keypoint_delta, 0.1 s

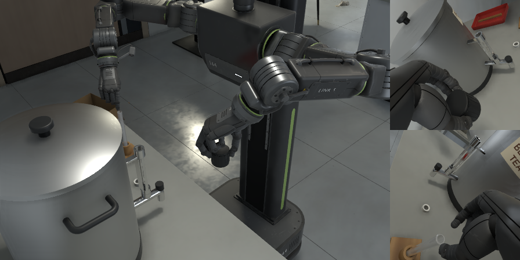R -269 666 1061, 0 100 0, 14 0 -99, 16, tips 13 19 104, 12 59 105, 5 36 62, -9 34 55, -18 33 50. L 29 532 649, 0 100 0, 99 0 -12, 31, tips 13 -16 104, 20 -60 105, 5 -60 105, -9 -36 47, -18 -35 43. Base. Camera 875, -3 59 81, 100 4 0

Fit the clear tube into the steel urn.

R500512499500500495498500504t500500500i500500500m500500500r500500500l500500500 L500500500485500502515500498t502485497i499509498m500507498r500500500l500500500
